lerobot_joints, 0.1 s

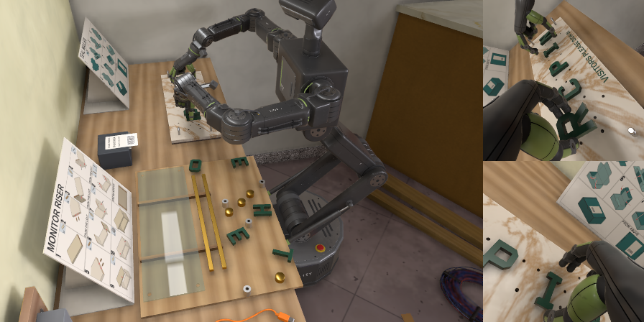R joints 87 85 -88 116 68 -59 38, 452 -383 62, -1 1 -100, 100 -1 -1, 67, tips 15 6 125, 24 87 125, 6 88 125, -10 40 66, -22 39 60. L joints 90 15 -88 84 104 -58 -24, 461 -90 82, -1 1 -100, -1 100 1, 35, tips 15 -21 124, 24 -71 125, 7 -72 125, -10 -43 56, -22 -42 51. Torso joints 328. Base. Camera 569 1260 984, -18 -74 -65, -98 22 1
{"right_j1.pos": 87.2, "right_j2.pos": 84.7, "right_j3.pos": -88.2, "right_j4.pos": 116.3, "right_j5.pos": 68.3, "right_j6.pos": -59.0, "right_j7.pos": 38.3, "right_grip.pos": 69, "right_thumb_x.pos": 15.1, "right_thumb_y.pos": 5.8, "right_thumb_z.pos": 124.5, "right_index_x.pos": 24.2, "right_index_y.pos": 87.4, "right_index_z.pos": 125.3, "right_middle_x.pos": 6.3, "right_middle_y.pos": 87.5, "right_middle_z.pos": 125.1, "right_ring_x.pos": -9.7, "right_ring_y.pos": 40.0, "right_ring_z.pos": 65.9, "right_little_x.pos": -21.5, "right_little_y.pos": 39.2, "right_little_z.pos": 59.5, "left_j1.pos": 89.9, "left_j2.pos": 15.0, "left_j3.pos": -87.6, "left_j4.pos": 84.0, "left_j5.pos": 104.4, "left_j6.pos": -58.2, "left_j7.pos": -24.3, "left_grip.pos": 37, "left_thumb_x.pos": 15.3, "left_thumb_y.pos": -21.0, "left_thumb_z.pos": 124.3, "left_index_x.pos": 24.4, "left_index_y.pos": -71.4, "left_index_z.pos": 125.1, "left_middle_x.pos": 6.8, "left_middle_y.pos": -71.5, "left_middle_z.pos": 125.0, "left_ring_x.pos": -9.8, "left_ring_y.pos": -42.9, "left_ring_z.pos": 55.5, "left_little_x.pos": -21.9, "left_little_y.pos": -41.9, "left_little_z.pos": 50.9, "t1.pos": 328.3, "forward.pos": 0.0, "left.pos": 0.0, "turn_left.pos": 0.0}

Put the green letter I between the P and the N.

{"right_j1.pos": 87.2, "right_j2.pos": 84.8, "right_j3.pos": -88.2, "right_j4.pos": 116.3, "right_j5.pos": 68.3, "right_j6.pos": -59.0, "right_j7.pos": 38.3, "right_grip.pos": 69, "right_thumb_x.pos": 14.7, "right_thumb_y.pos": 5.2, "right_thumb_z.pos": 124.6, "right_index_x.pos": 24.2, "right_index_y.pos": 87.2, "right_index_z.pos": 125.3, "right_middle_x.pos": 6.4, "right_middle_y.pos": 88.1, "right_middle_z.pos": 125.2, "right_ring_x.pos": -9.8, "right_ring_y.pos": 40.4, "right_ring_z.pos": 66.1, "right_little_x.pos": -21.3, "right_little_y.pos": 38.9, "right_little_z.pos": 59.2, "left_j1.pos": 87.7, "left_j2.pos": 15.2, "left_j3.pos": -88.4, "left_j4.pos": 84.3, "left_j5.pos": 102.7, "left_j6.pos": -56.6, "left_j7.pos": -24.9, "left_grip.pos": 22, "left_thumb_x.pos": 17.7, "left_thumb_y.pos": -49.1, "left_thumb_z.pos": 116.2, "left_index_x.pos": 22.7, "left_index_y.pos": -56.9, "left_index_z.pos": 121.3, "left_middle_x.pos": 6.0, "left_middle_y.pos": -56.6, "left_middle_z.pos": 120.1, "left_ring_x.pos": -9.9, "left_ring_y.pos": -43.2, "left_ring_z.pos": 55.2, "left_little_x.pos": -21.6, "left_little_y.pos": -41.9, "left_little_z.pos": 50.9, "t1.pos": 328.3, "forward.pos": 0.0, "left.pos": -0.1, "turn_left.pos": 0.0}
